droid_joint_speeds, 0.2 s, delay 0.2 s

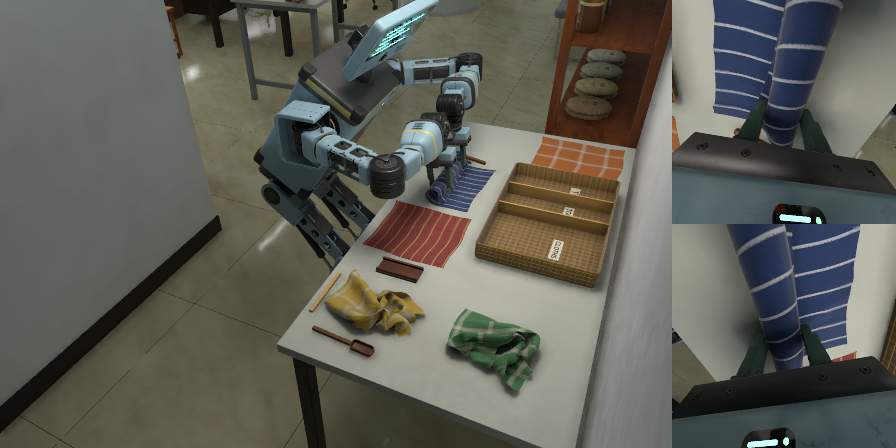R joints 124 26 -87 118 82 -93 2, 447 -65 841, 16 -1 -99, 99 0 16, 46. L joints 127 29 -91 119 84 -89 0, 450 79 842, 16 0 -99, -99 1 -16, 46. Torso joints 298. Base. Camera 907 -1526 1825, -41 69 -60, 88 47 -7

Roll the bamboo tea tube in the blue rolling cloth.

[-0.06, -0.11, 0.04, -0.56, 0.55, -0.14, -0.40, 0.61, -0.11, -0.11, 0.08, -0.55, 0.54, -0.19, -0.41, 0.62, 0.002, 0.000, 0.000, 0.00]
